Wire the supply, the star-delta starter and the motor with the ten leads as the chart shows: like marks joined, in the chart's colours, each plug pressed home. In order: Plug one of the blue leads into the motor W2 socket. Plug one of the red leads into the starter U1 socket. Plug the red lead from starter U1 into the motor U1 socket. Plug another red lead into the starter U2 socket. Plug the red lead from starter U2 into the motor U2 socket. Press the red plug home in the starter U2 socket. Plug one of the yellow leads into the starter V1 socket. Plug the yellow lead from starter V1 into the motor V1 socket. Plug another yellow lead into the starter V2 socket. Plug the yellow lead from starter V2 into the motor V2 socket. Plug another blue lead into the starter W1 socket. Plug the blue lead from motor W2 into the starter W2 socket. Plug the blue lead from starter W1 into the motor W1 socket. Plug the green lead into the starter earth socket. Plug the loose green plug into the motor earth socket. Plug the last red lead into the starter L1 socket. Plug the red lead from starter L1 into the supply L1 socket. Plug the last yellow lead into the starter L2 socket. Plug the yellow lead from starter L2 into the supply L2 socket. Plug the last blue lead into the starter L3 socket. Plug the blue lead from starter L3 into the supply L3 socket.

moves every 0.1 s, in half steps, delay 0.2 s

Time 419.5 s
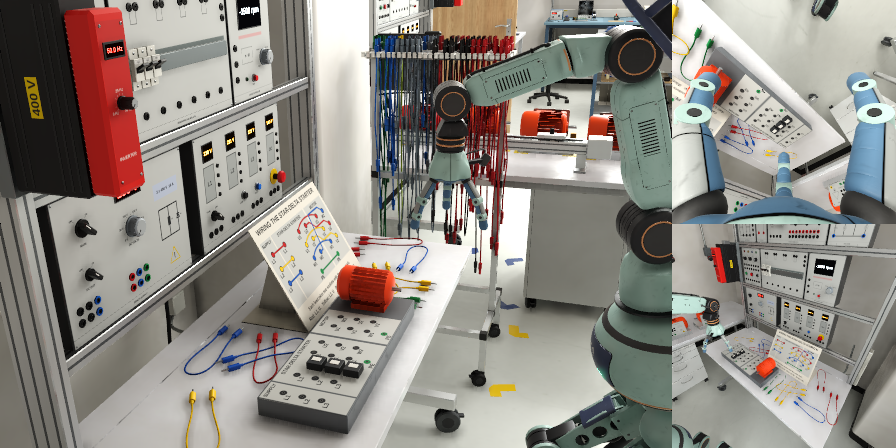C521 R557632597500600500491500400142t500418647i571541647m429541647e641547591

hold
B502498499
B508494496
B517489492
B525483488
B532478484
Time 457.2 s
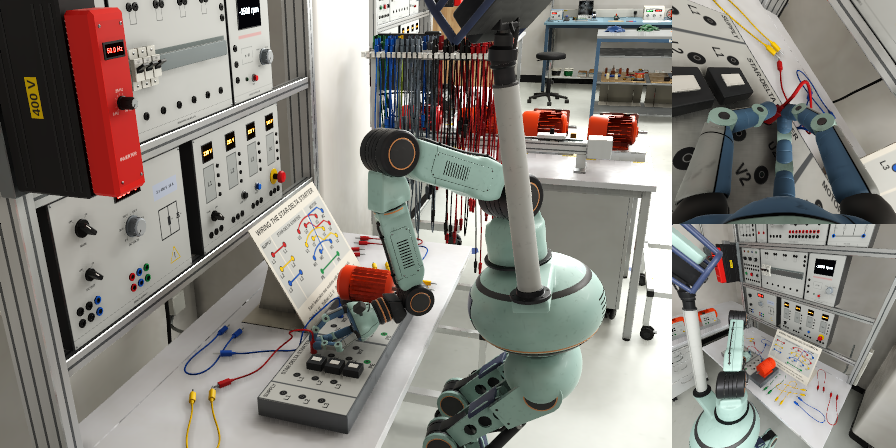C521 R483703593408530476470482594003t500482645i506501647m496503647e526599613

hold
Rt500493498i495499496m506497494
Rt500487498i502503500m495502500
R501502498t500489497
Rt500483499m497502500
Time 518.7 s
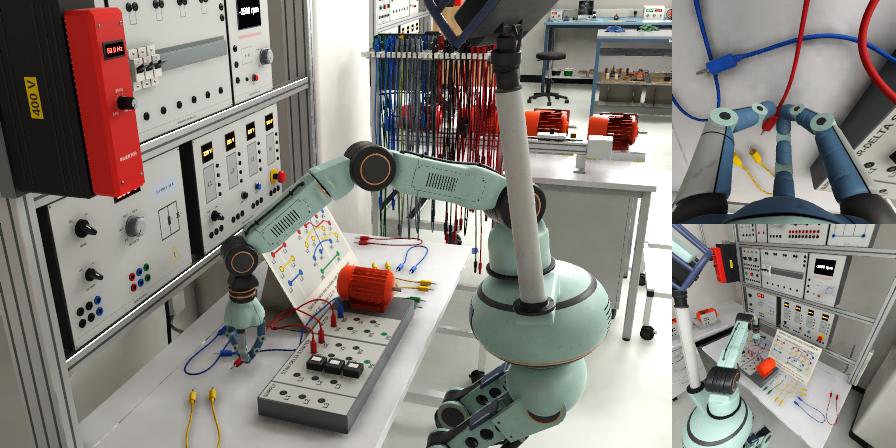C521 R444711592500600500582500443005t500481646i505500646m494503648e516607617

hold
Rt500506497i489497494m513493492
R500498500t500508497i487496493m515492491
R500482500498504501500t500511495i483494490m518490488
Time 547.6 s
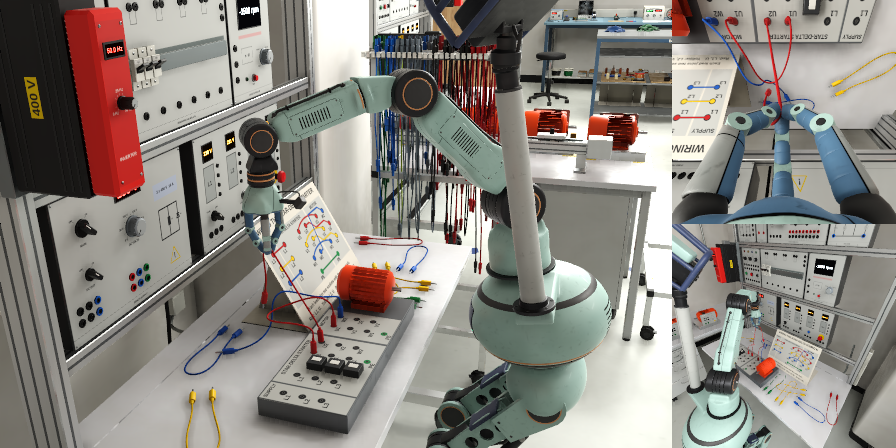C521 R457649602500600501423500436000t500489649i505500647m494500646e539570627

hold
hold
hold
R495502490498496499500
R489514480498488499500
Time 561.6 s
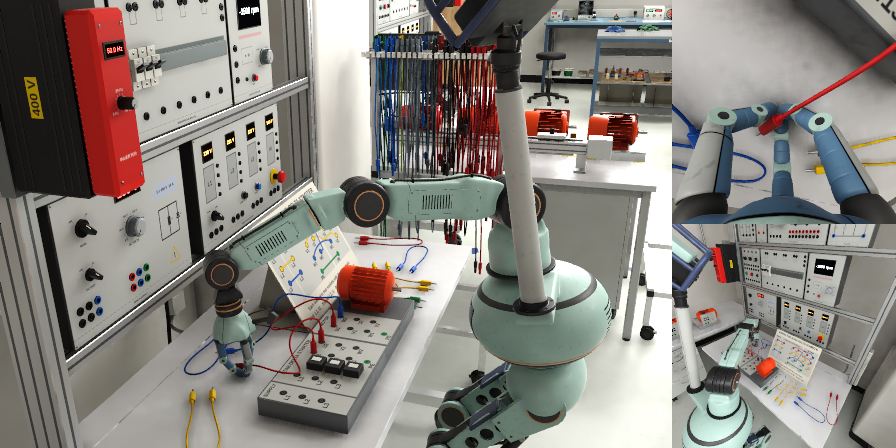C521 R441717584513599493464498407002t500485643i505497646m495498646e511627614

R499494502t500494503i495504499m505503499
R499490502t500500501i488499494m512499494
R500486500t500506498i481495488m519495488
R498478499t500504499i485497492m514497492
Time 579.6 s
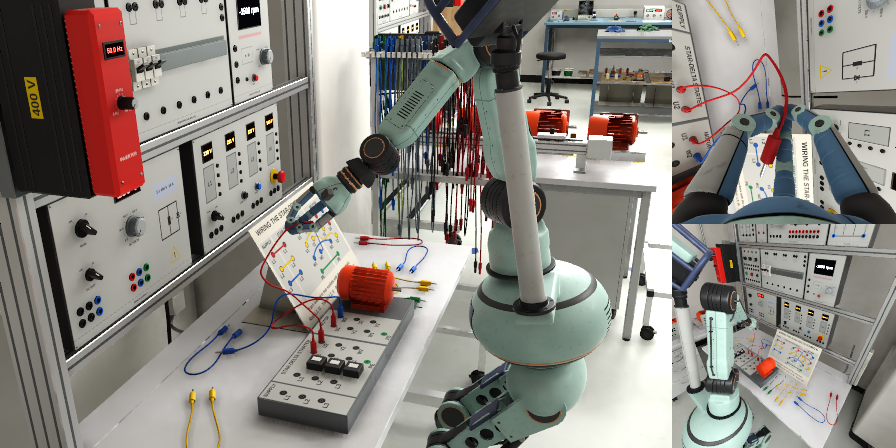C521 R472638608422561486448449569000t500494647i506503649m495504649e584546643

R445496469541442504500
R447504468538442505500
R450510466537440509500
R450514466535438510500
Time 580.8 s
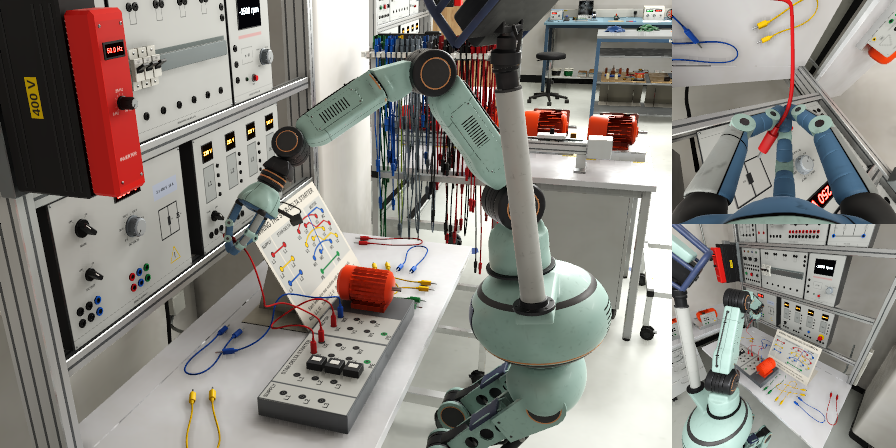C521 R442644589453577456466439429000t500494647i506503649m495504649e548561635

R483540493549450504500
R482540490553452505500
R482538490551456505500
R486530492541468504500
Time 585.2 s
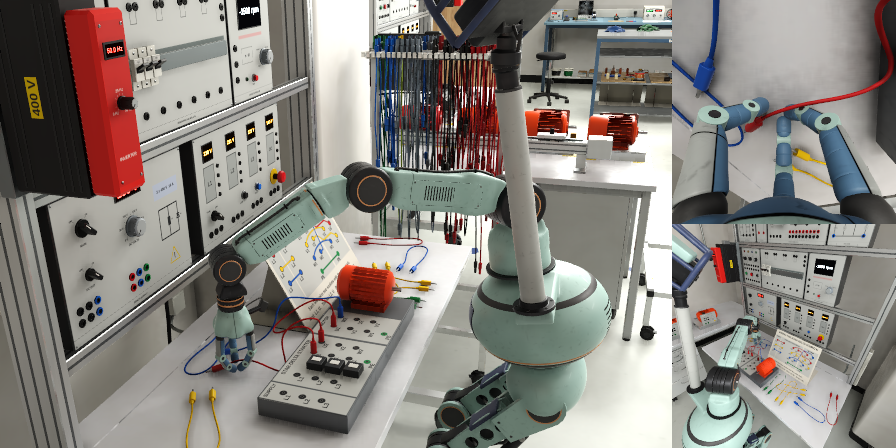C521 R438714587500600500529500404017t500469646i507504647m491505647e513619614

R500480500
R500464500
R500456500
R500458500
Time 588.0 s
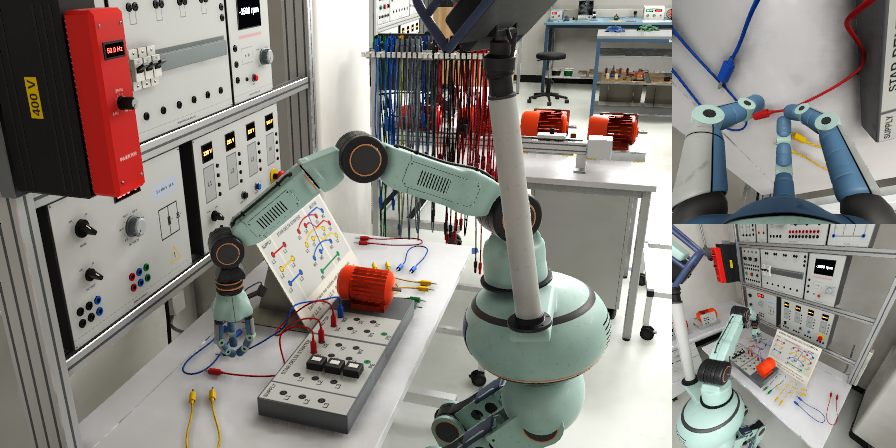C521 R438704587500600500529500404019t500466647i507504647m491505647e510599607

R508500517 B500508500
R505500510 B500506500
R502500507 B500504500
R501500504
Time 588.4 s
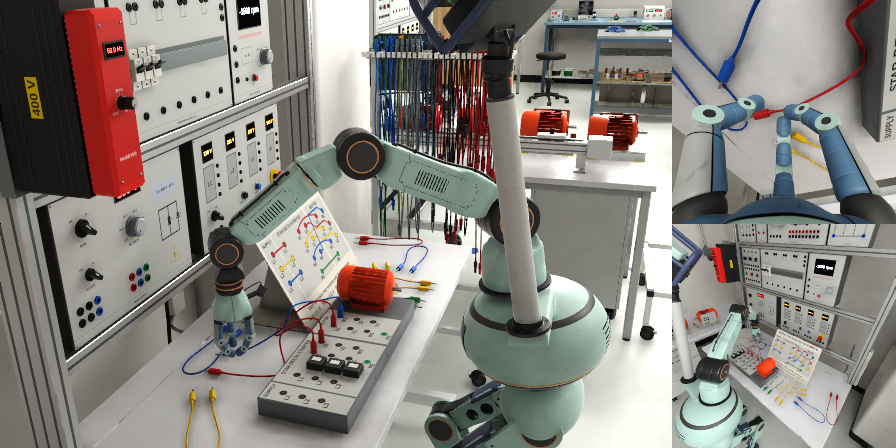C521 R438704587500600500529500404019t500466647i507504647m491505647e509596604

hold
hold
hold
hold
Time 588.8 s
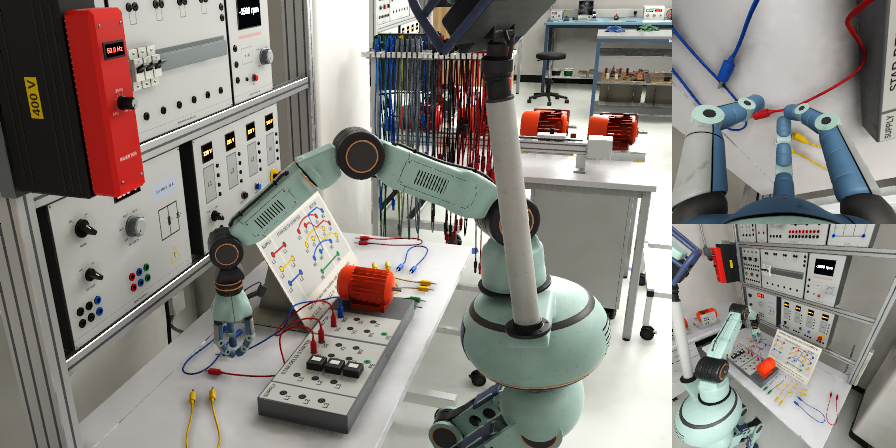C521 R438705587500600500529500404019t500466647i507504647m491505647e509596604

R470504495500528494500
R440510492498554487500
R440514492498554487500
R454510495499544489500
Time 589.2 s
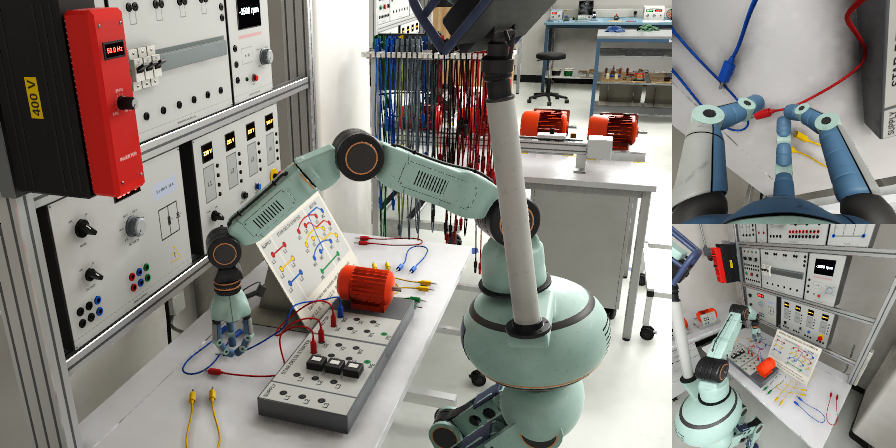C521 R435704587502600500521500402019t500466647i507504647m491505647e507600604

R460506494498538491500
R470506495498530493500
R484506497
hold
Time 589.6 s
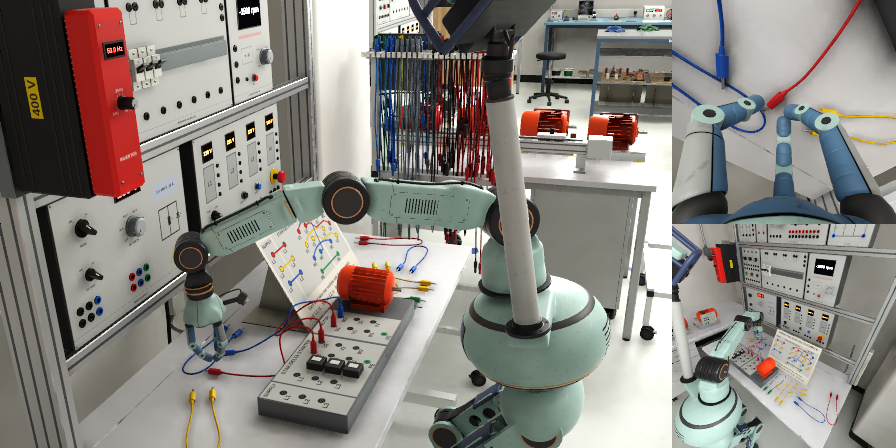C521 R424706585511599497486499401019t500466647i507504647m491505647e500624602

hold
hold
hold
R502500499503496509500
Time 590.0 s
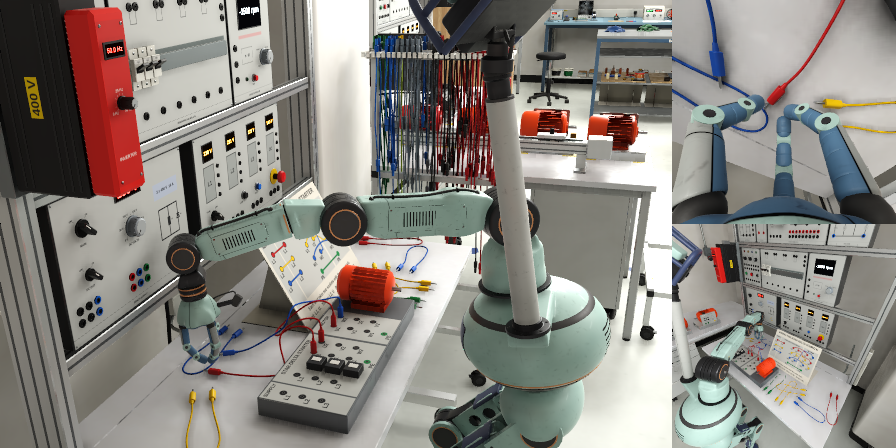C521 R422707584512599496479498402019t500466647i507504647m491505647e500633602

R509500497506492516500
R516498494507490519500
R511500497504494514500
R506498500
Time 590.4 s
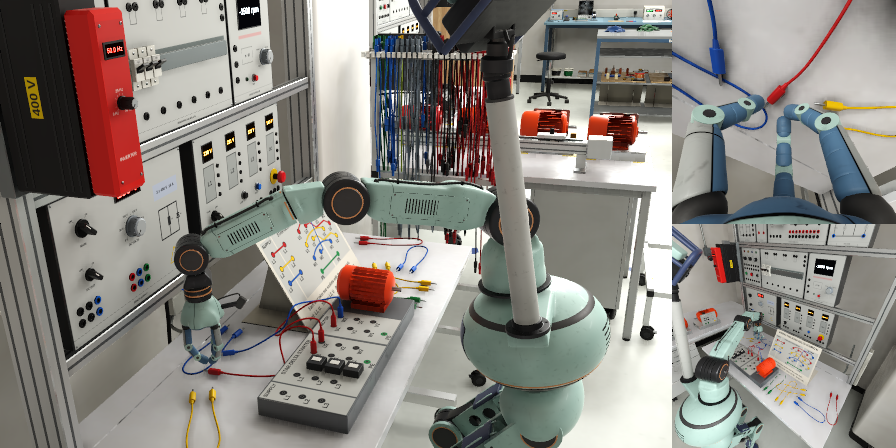C521 R424707584502600499484500401019t500466647i507504647m491505647e502616601

hold
hold
hold
R506522495500516500500
R510542495500532500500
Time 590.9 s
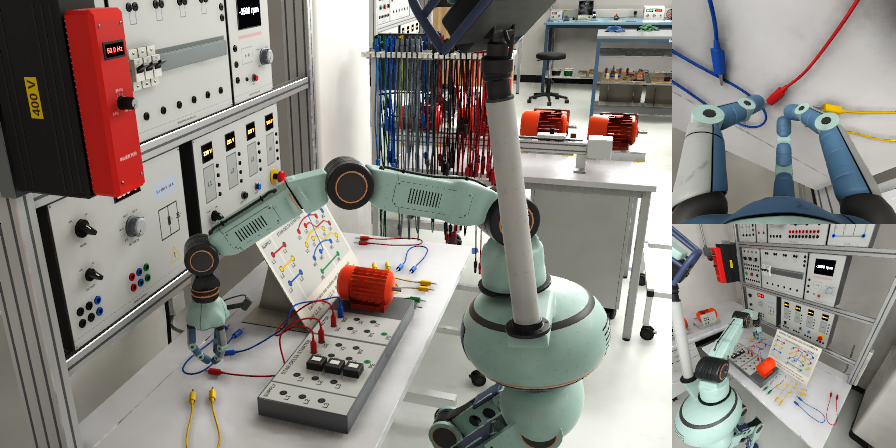C521 R425707584500600500485500401019t500466647i507504647m491505647e503612602

R509546497500524500500
R502538499
R500530500
R500522500
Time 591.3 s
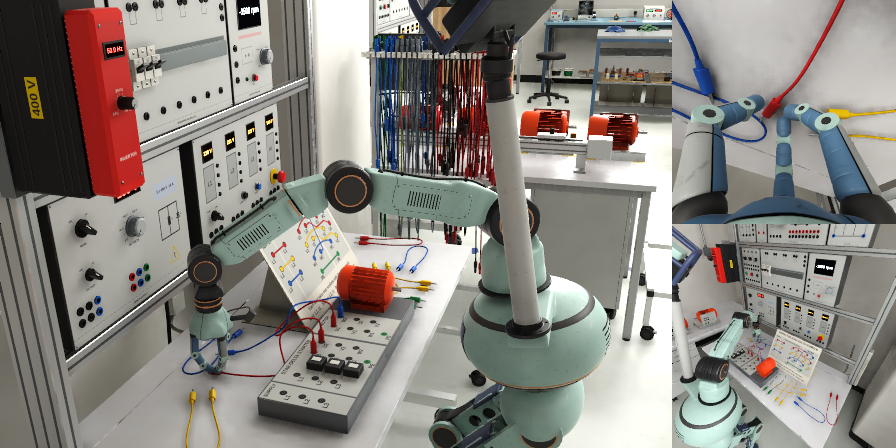C521 R426715583500600500470500405019t500466647i507504647m491505647e502616601

hold
hold
Rt500505500i497498500m504498500
hold
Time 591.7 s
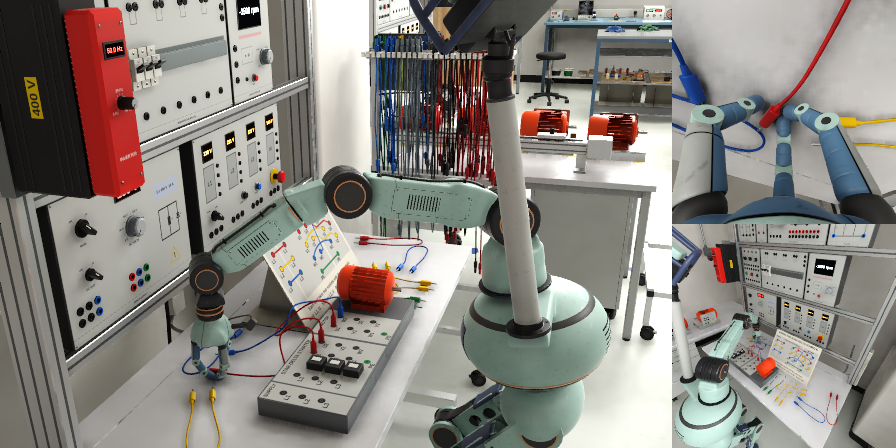C521 R426718583499600500470500405018t500466646i507504646m491505646e502617601

R502512501m504498500
Rt500505500m504498500
Rt500505500m504499500
R501512502t500505500
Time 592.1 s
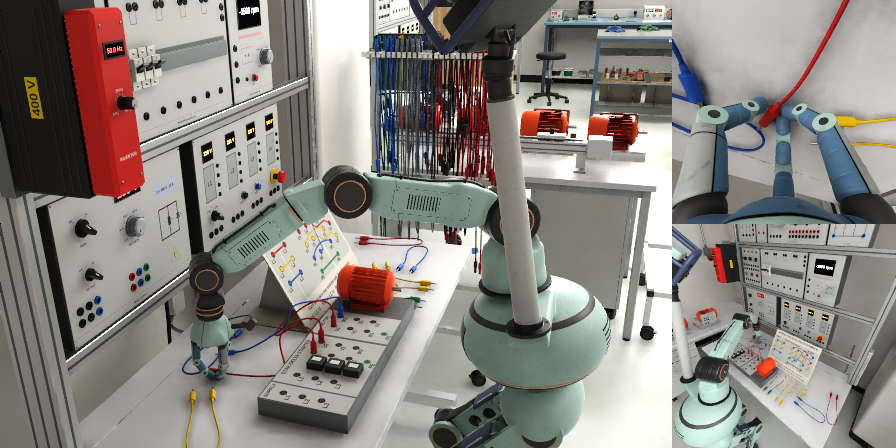C521 R426717583499600500470499405013t500471646i506502647m493503647e502617601

R501510502t500505500
R504506501t500505500
R504504501t500502500i495499498m505498498
R502500501t500505498i490496495m510494494
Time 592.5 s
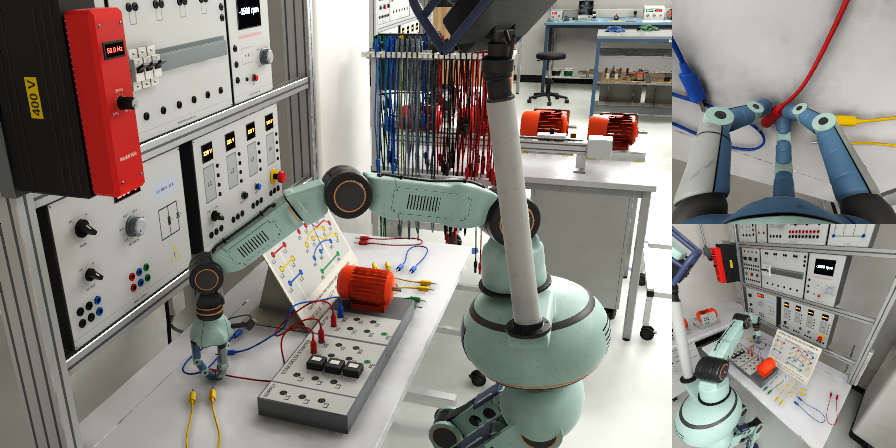C521 R426717583499600500470499405009t500476647i507502647m494503648e502617601

R502494501t500508496i485493491m516491490
R502484501t500510495i484492489m516491489
R500474500t500511495i483492489m517491489
R500470500i483493490
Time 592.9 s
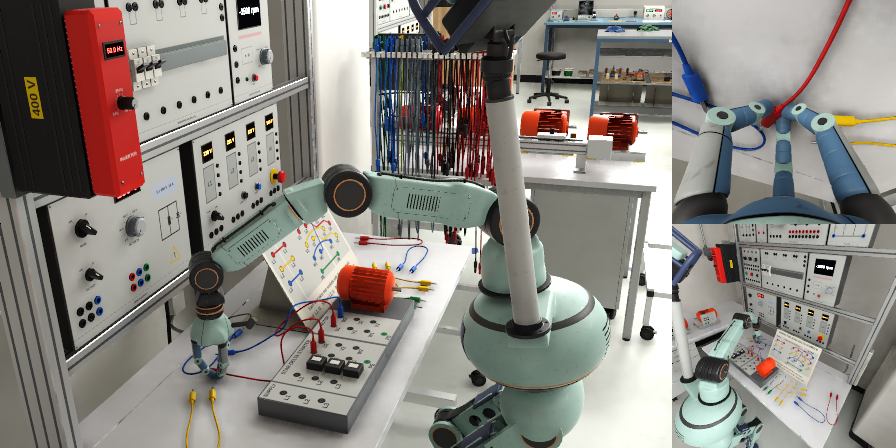C521 R426716583500600500470500405007t500478646i506501647m495502647e502615601

R500468500t500507498i487495494m513494493
R500470500
R500480500i487495493
hold
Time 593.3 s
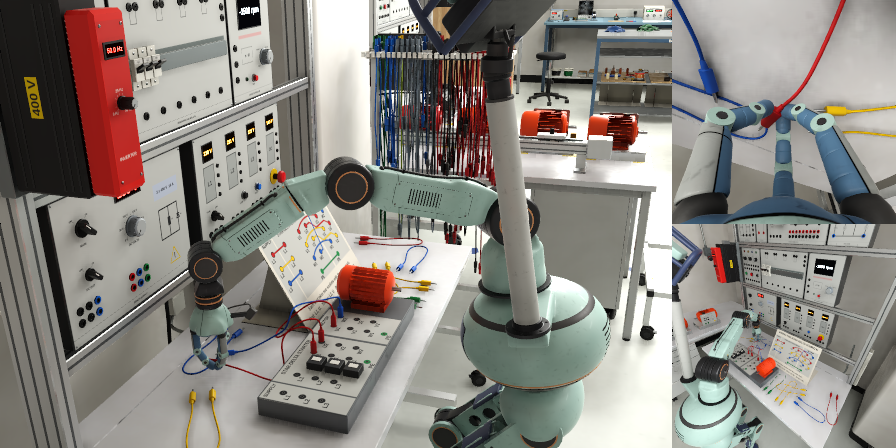C521 R426710583499600500470500405007t500478646i506501647m494502648e503612601

hold
hold
R500482500498504499500t500511495i483493488m517491488
R501464502495510503500t500513494i481491487m519490487
R505452506483528508500i481491487m520490486
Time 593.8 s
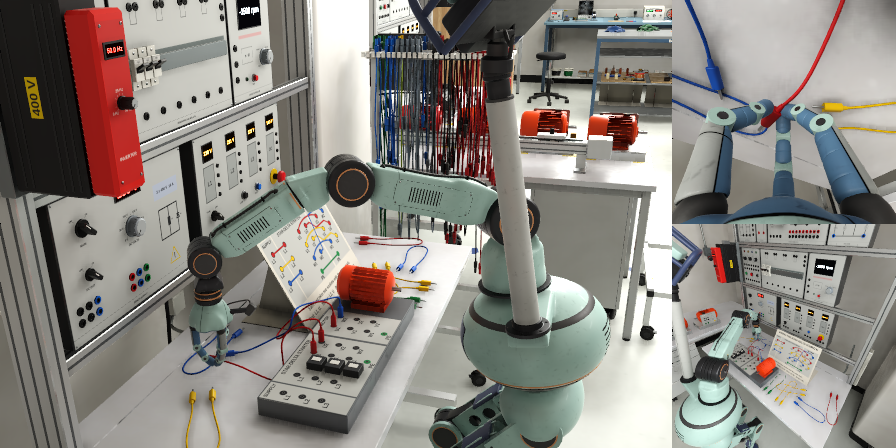C521 R426708583500600500470500405007t500478647i506501648m494502648e504610602

R510446509472546510500
R511444514466554511500t500514494i480491486m521489486
R511446512464556510500t500516493i478489484m523488483
R510448509466556509500t500517492i476488482m525487481
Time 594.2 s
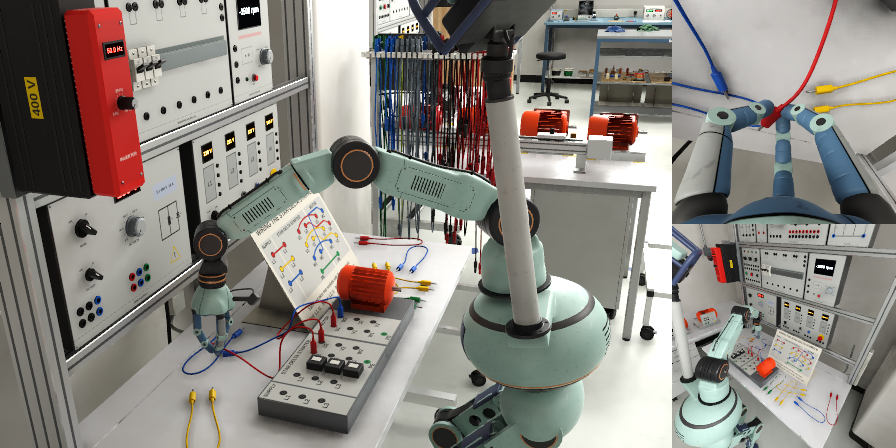C521 R427697584492599485447483417006t500478646i505501647m495502648e510594608

R510448509468556509500t500518491i475488481m526486480
R512448510471558508500t500516493i477490484m523488483
R516446511471558506500t500513495i481491488m520490487
R517446511473560507500t500514494i480491486m521489486
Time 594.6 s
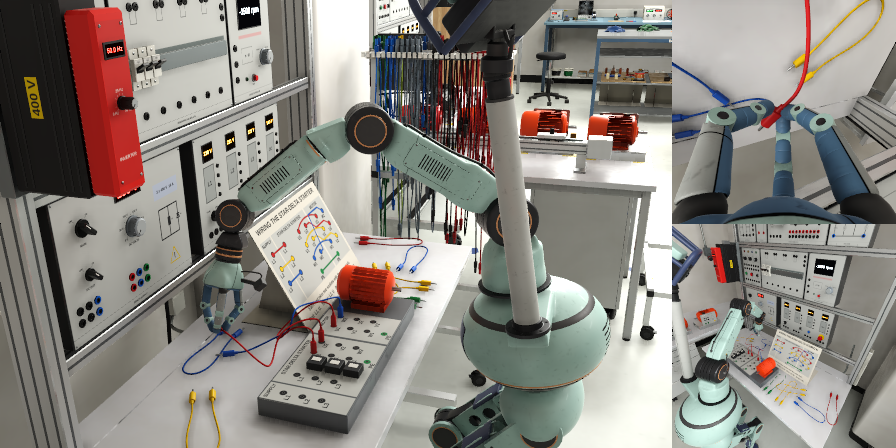C521 R429685586475591468420462453005t500479646i505500647m495502647e519580615

R521448513477560508500t500515493i477490484m523488483
R527446514479562506500t500517492i475488482m525487481
R531448515479562506500t500518491i474488480m526486479
R536448519481562507500m526486480
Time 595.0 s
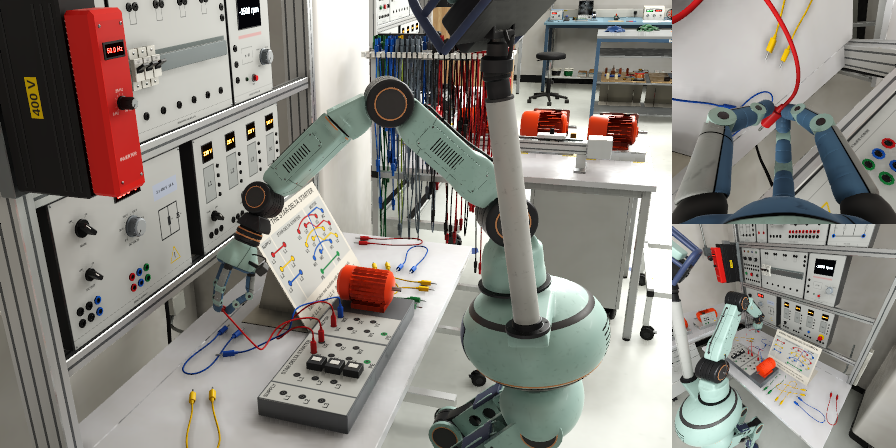C521 R433673589455583468412453502006t500479646i505501647m495502648e531567616

R542450521483562509500
R548452523480562511500
R557456527478564512500
R562464531475564515500
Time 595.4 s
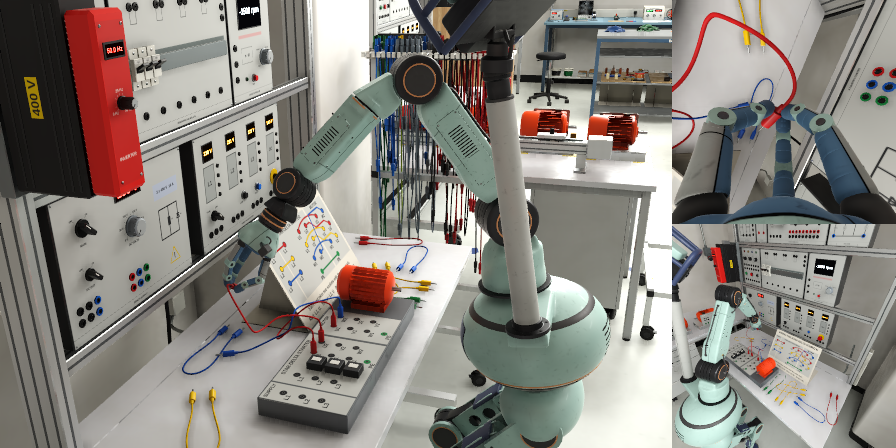C521 R441662593437576482427451549005t500479646i505501647m495502648e547556616

R567468533471566519500
R571476527471566519500
R574484526471566519500
R577494521473566515500
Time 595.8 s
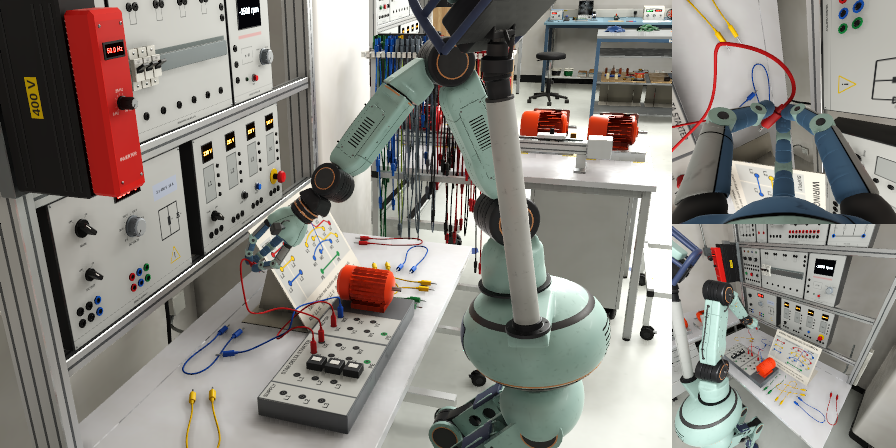C521 R452654600426567499461458582005t500479646i505501647m495502648e558551617

R579502515476568512500
R580514511481570507500
R579526507487572502500
R579536503493574502500
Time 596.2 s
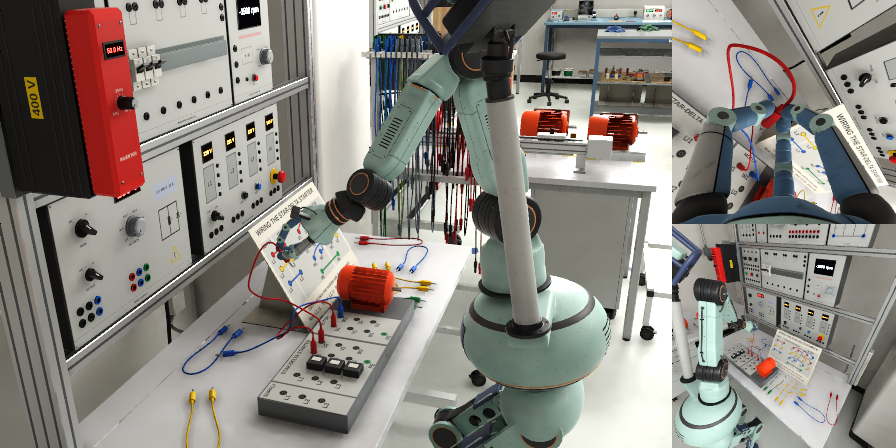C521 R469651606424560524511476596005t500479646i505501647m495502648e567548617

R577544502503574503500
R572554503515572505500
R566562503529566509500
R559570505541556516500
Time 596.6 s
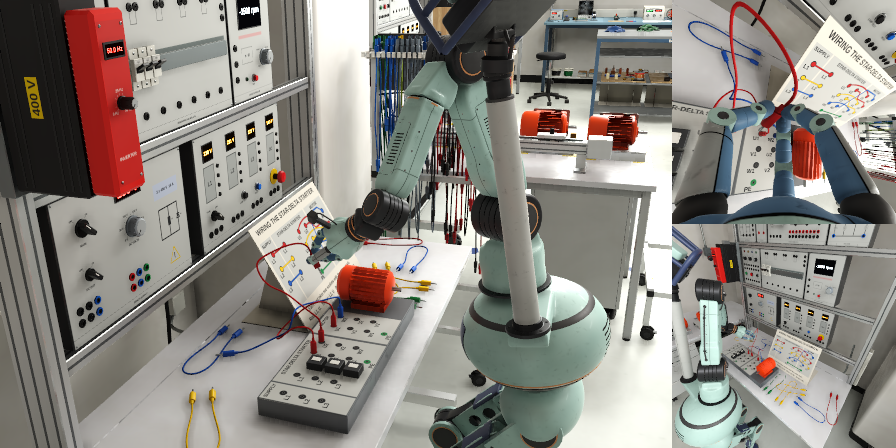C521 R489659609448558562566482573005t500479646i505501647m495502648e554553603

R553576510550544521500
R548582514548530521500
R541586523539518518500
R534592539522510511500
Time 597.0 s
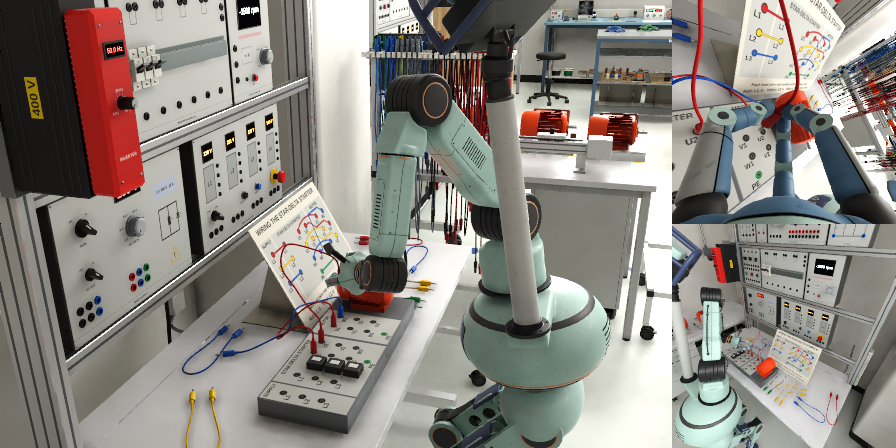C521 R503673612471528591590477536005t500479646i505501647m495502648e531578578

R523588549
R511568547t500516493i477489483m524487482
R499542537t500518492i475488481m526486480
R496520520
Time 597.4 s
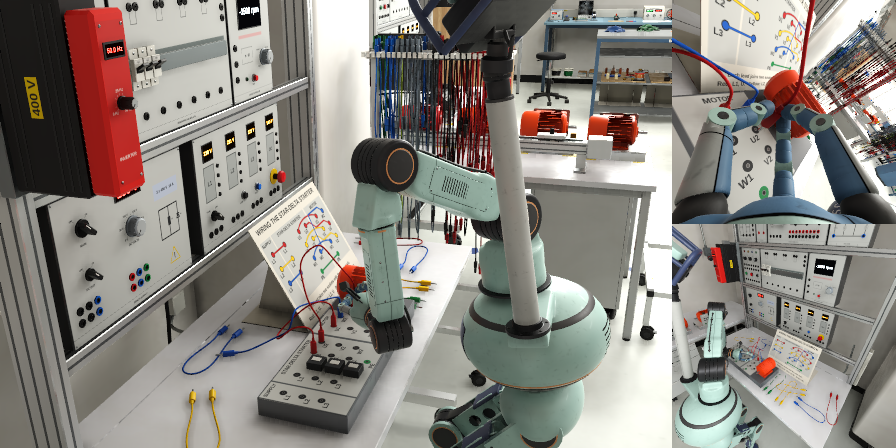C521 R509692621476513596594479527005t500479646i505501647m495502648e518599573

R498506508t500515493i477489484m523488483
Rt500512494i481491487m520490486
hold
hold
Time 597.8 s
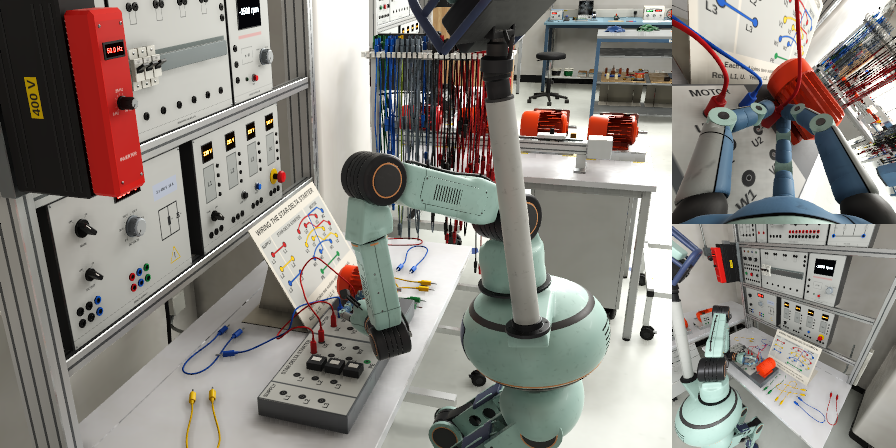C521 R509696625476514596594479527005t500479646i505501647m495502648e516601575

Rt500513495
hold
hold
hold
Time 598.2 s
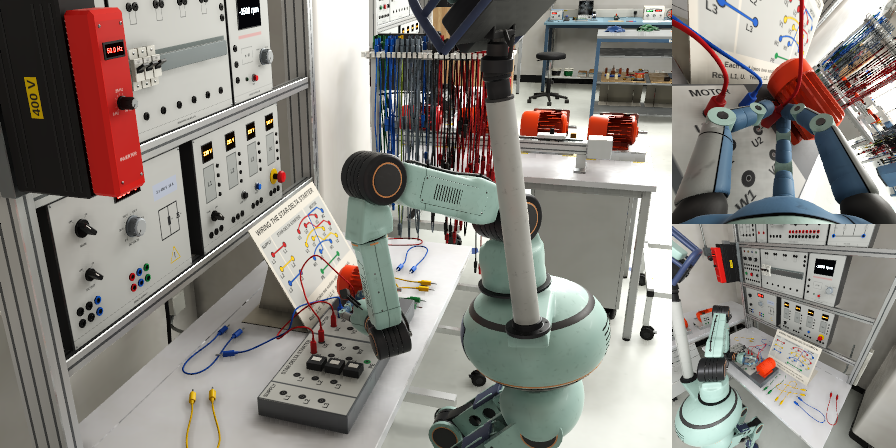C521 R509696625476514596594479527006t500479646i506500647m495502648e516601575

hold
hold
R496500501
R493500502
hold
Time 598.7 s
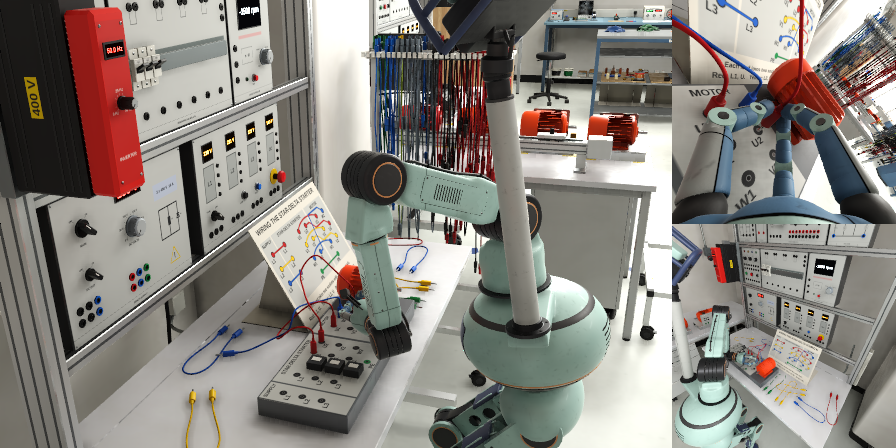C521 R508696625476514596594479527006t500479646i506500647m495502648e516601575

hold
R500500500
hold
R499502502
R502506507
R505512512
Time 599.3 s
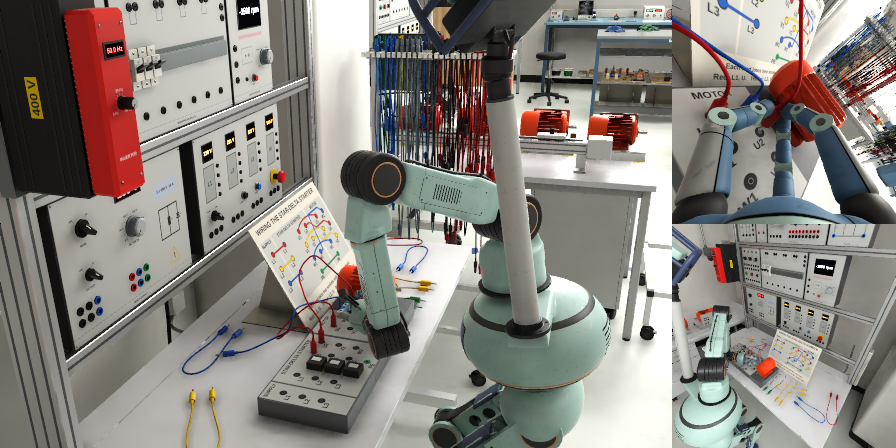C521 R508696626476514596594479527006t500479646i506500647m495502648e516601575

R505512510t500513494
R502510507
R501506504
R501504502
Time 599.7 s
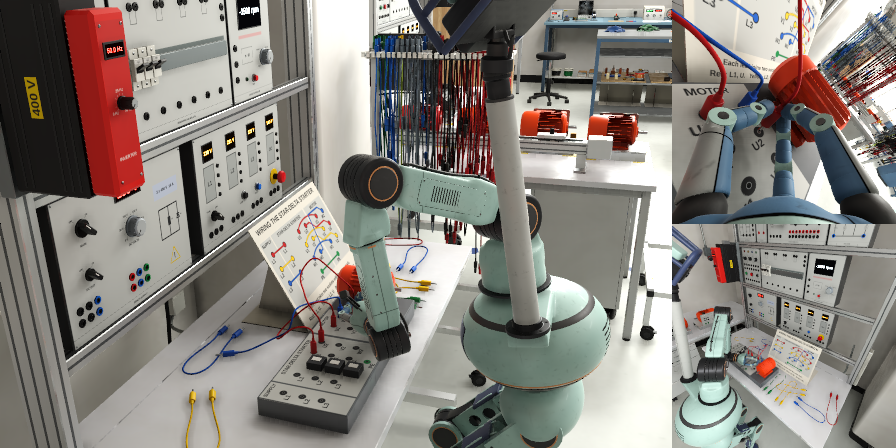C521 R508698627476514596594479527006t500479646i506500647m495502648e515603576

hold
R500504500i480491487
hold
hold
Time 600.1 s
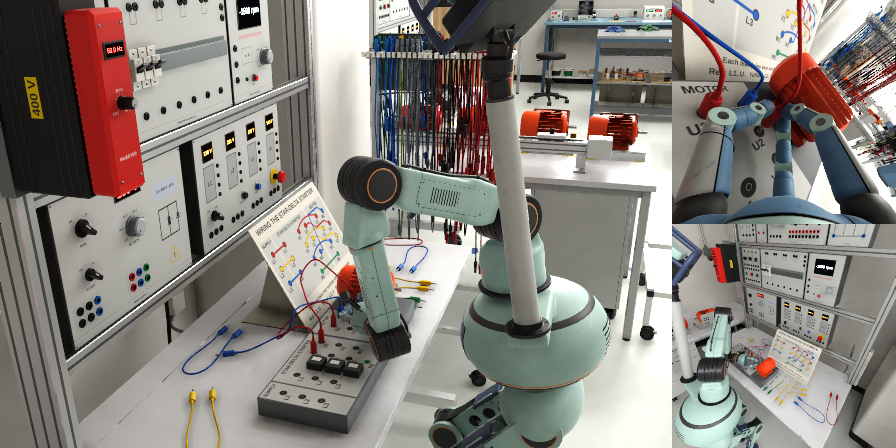C521 R508699628476514596594479527006t500479646i506500647m495502648e514604576

hold
hold
R500504500t500515493i478490484m522488484
R500506500t500517492i475488481m525486481
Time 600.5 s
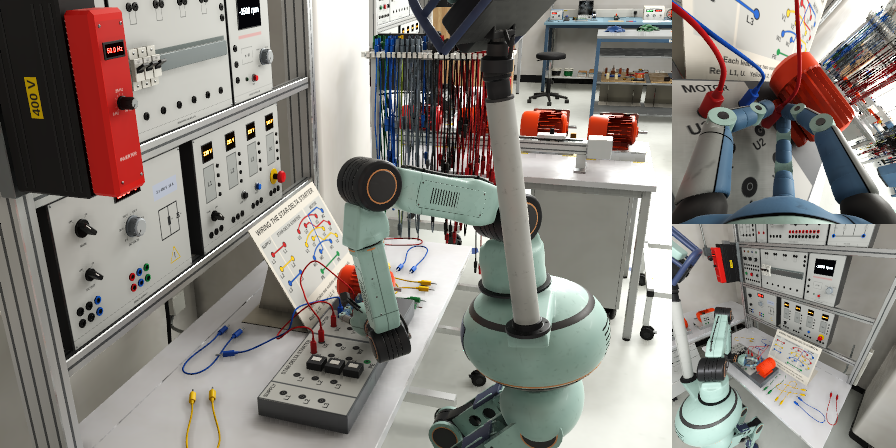C521 R508699628476514596594479527006t500479646i506501648m495502648e514605576

R502506499494500498500t500518491m525486480
R503506497490500497500t500519491i473487479m527485479
R504504495490500497500t500521489i470486475m529484475
R504504495490500497500t500524487i468484472m532483472
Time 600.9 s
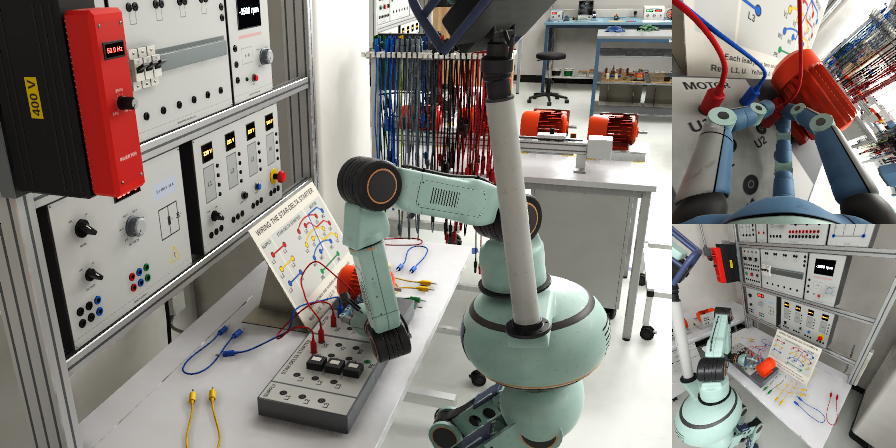C521 R509700628476517595594479528005t500479646i506501647m495502648e514604576

R502504499487500496500i467484471m533482470
R500502500482500497500t500525487
R500502500486500498500
hold
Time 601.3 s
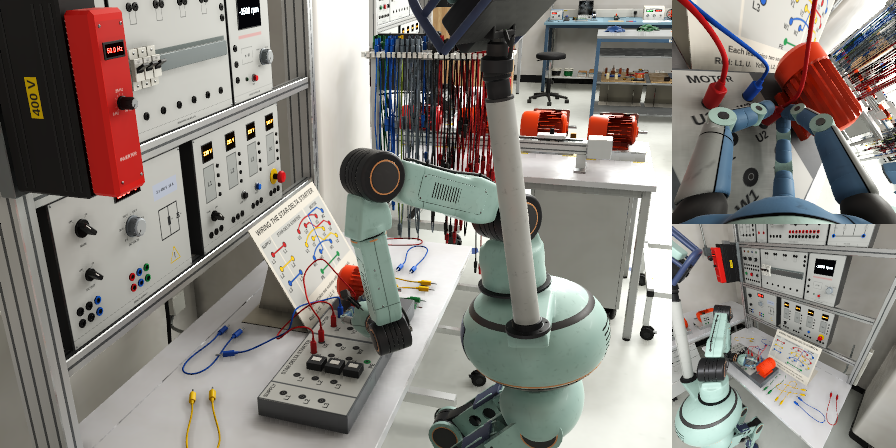C521 R509701627476527593593480530005t500479646i505500647m495502648e516598578

hold
hold
R500500500t500528483i463481464m537479463
Rt500529482i462481462m537479461
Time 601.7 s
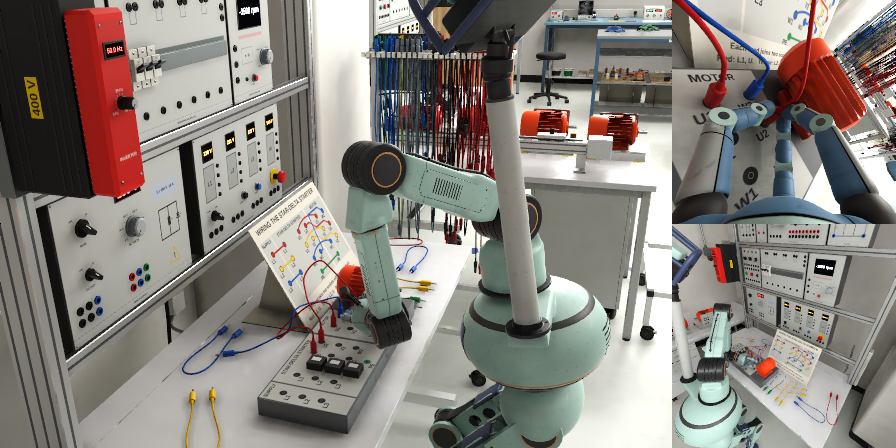C521 R509701627476529593593480530005t500480646i505501647m495502648e516597578

R498502499m538479461
R498504499
R500508500490500497500
R499512502483500495500
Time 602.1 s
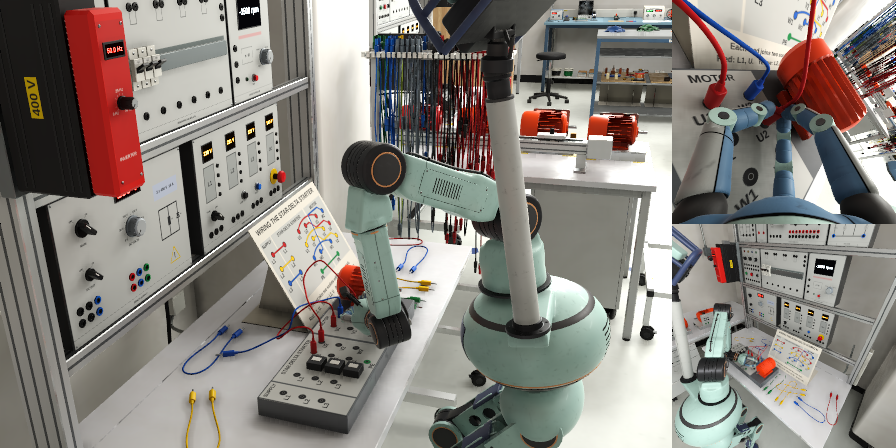C521 R509701628476529593593480530004t500480645i505501647m496502648e516597579

R499516502487500496500
R500516500
R498512499
Ri462480461
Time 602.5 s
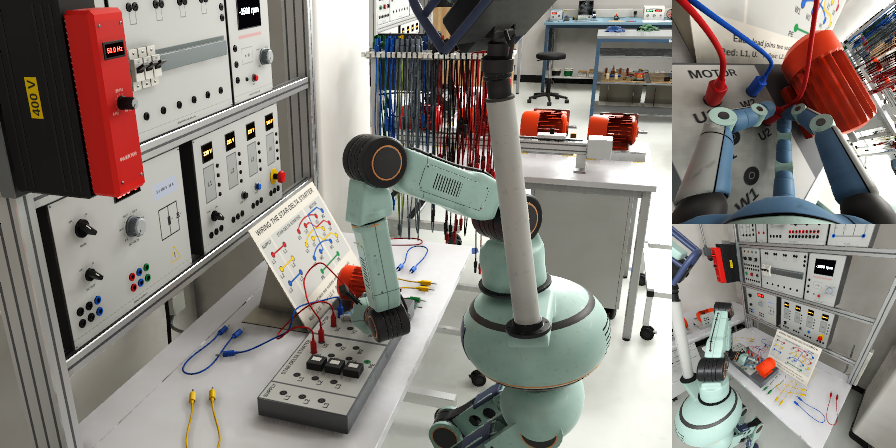C521 R509703628477536590593481531004t500481645i505501647m496503648e517594581

hold
R500510500497500497500
hold
hold
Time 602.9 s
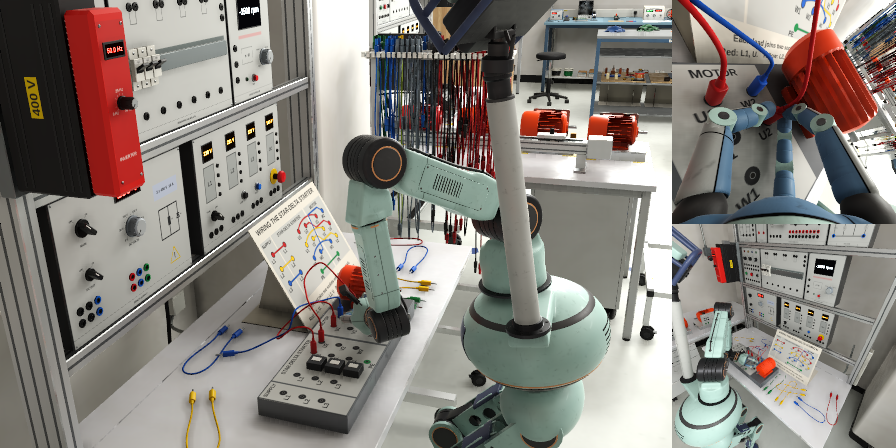C521 R509703628477536590593481531004t500481645i506502647m496503647e517595581

R498506499
R498502499
R500502500
hold
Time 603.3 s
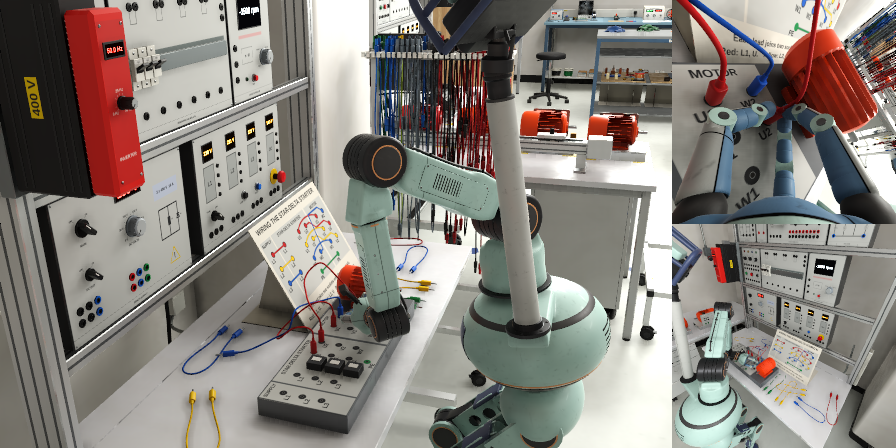C521 R509703628477537590593481531004t500481645i505501647m496503648e517594581

hold
Rt500493499i493498495m508495493
Rt500485499i502503500m495502500
Rt500487498i501503499m496503499
Rt500484500
R498500499t500496501m499501499
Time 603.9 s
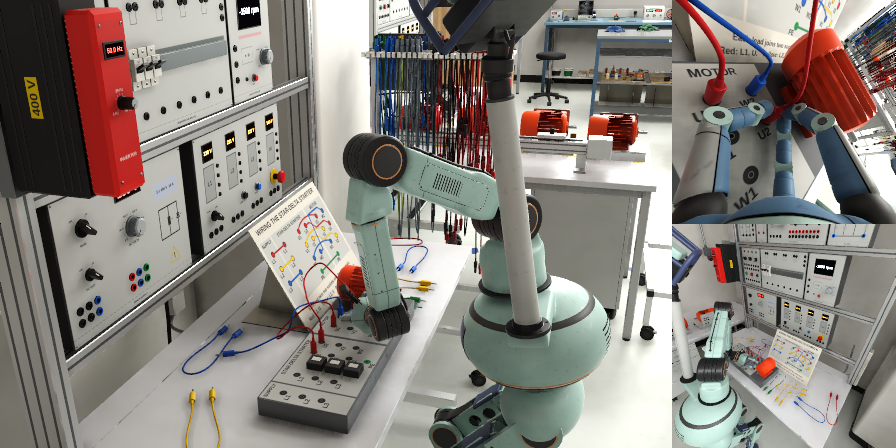C521 R509703628477537590593480532013t500472644i507502647m494503647e517594581

Rt500501502i499501499
Rt500505502i498500499
Rt500504501
Ri498499500
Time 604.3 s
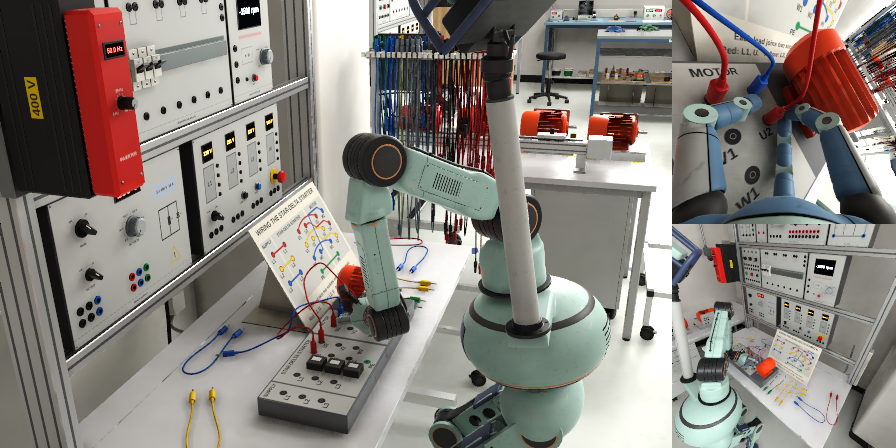C521 R509703628477537590593480532020t500464645i507504647m492505646e517594581

hold
Ri499498500
Ri499497500
R501500498
R505492491i500497499
R507482483i500498498
